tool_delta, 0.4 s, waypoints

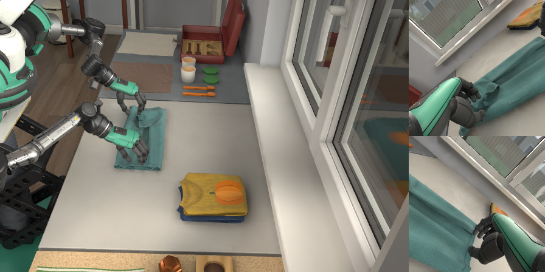R -175 830 1014, 20 98 0, 98 -20 3, 26, tips 15 26 125, 21 67 126, 4 67 125, -12 68 122, -28 69 109. L -217 822 1276, 18 98 0, -98 18 -2, 26, tips 15 -27 124, 21 -67 125, 4 -67 125, -13 -68 122, -27 -69 109. Base. Camera 870, 3 58 81, 100 -6 0

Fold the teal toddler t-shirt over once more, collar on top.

R499500490504500500503t500498500i500502500m500501500r500501500l500502500 L500499489496500500504t500503500i500498500m500497500r500497500l500497500 B500500500
